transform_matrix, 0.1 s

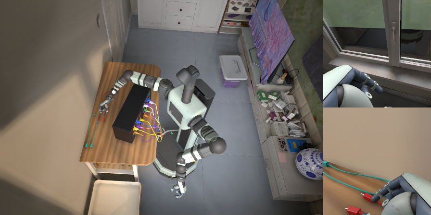R 504 -474 51, 36 66 -66, 88 -48 0, 12, tips 12 22 104, 13 57 105, 6 37 62, -8 34 55. L 443 417 235, 56 -10 -82, 14 -97 22, 15, tips 12 -20 105, 13 -59 106, 6 -37 62, -8 -34 55. Base. Camera 742 565 1658, -36 -42 -83, -81 58 5
right matrix: 0.317 0.878 0.358 0.504 0.578 -0.479 0.661 -0.474 0.752 -0.003 -0.659 0.051; gripper: 0.012; thumb: 0.012 0.022 0.104; index: 0.013 0.057 0.105; middle: 0.006 0.037 0.062; ring: -0.008 0.034 0.055
left matrix: 0.817 0.144 0.558 0.443 0.240 -0.965 -0.103 0.417 0.524 0.218 -0.824 0.235; gripper: 0.015; thumb: 0.012 -0.020 0.105; index: 0.013 -0.059 0.106; middle: 0.006 -0.037 0.062; ring: -0.008 -0.034 0.055
base: 0.000 0.000 0.000

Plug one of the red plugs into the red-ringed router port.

right matrix: 0.317 0.878 0.358 0.504 0.578 -0.479 0.661 -0.474 0.752 -0.003 -0.659 0.052; index: 0.012 0.058 0.105; middle: 0.006 0.037 0.063; ring: -0.008 0.034 0.056
left matrix: 0.817 0.143 0.558 0.443 0.240 -0.965 -0.103 0.417 0.524 0.218 -0.824 0.235; middle: 0.006 -0.037 0.063; ring: -0.008 -0.034 0.056
